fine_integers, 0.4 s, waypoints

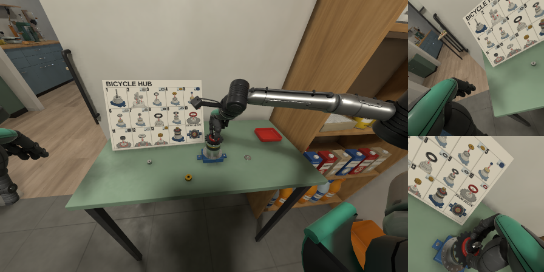R 509 -269 129, -1 1 -100, 96 -28 -1, 26, tips 15 26 124, 24 68 125, 6 68 125, -10 40 66, -22 39 60. L 450 212 195, 0 1 -100, -100 0 0, 96, tips 15 12 123, 21 -106 124, 4 -106 125, -13 -107 122, -28 -104 102. Base. Camera 142 -38 448, 71 -36 -61, -41 -91 6
50870,-26904,12923,-25033,-18747,-7,2633,1475,2621,12432,2403,6757,12497,585,6753,12485,-1012,4048,6558,-2172,3903,5966,45000,21214,19482,-22192,22186,65,9600,1505,1199,12308,2109,-10568,12423,399,-10621,12529,-1255,-10690,12154,-2814,-10438,10221,0,0,0

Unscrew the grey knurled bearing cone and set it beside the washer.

50984,-26845,13006,-30869,-5986,53,2637,1516,2683,12435,2397,6714,12501,584,6759,12482,-1015,4050,6512,-2072,3903,5966,45079,21261,19448,-22199,22192,61,9600,1504,1198,12309,2111,-10566,12424,399,-10619,12530,-1255,-10691,12154,-2813,-10437,10222,2,1,1
